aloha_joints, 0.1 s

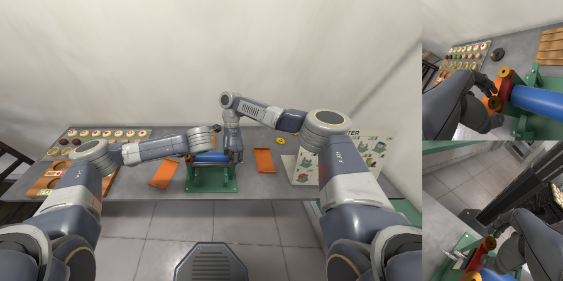R joints 11 86 -97 52 113 -112 -142, 474 -101 1024, 0 0 -100, -99 -10 0, 40, tips 15 20 124, 24 74 125, 6 74 125, -10 40 66, -21 39 60. L joints 20 72 -87 101 39 -115 115, 469 102 1024, 0 0 -100, -70 -71 0, 38, tips 15 -21 124, 23 -74 125, 7 -74 125, -10 -40 66, -21 -39 59. Torso joints 669. Base. Head 0 48. Camera 114 0 1528, 67 0 -75, 0 -100 0
[0.356, 1.248, -1.518, 1.770, 0.683, -2.014, 2.012, 0.40, 0.015, -0.021, 0.124, 0.023, -0.074, 0.125, 0.007, -0.074, 0.125, -0.010, -0.040, 0.066, -0.021, -0.039, 0.059, 0.188, 1.509, -1.689, 0.906, 1.978, -1.963, -2.474, 0.41, 0.015, 0.020, 0.124, 0.024, 0.074, 0.125, 0.006, 0.074, 0.125, -0.010, 0.040, 0.066, -0.021, 0.039, 0.060, 0.669, 0.000, 0.000, 0.000, 0.002, 0.839]

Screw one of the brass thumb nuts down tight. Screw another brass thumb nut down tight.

[0.332, 1.304, -1.551, 1.731, 0.772, -2.017, 2.124, 0.43, 0.015, -0.019, 0.124, 0.023, -0.075, 0.125, 0.006, -0.075, 0.125, -0.010, -0.040, 0.066, -0.021, -0.039, 0.059, 0.170, 1.522, -1.717, 0.909, 1.973, -1.971, -2.538, 0.42, 0.015, 0.019, 0.124, 0.024, 0.074, 0.125, 0.006, 0.074, 0.125, -0.010, 0.040, 0.067, -0.021, 0.039, 0.060, 0.668, 0.000, 0.000, 0.000, 0.002, 0.839]
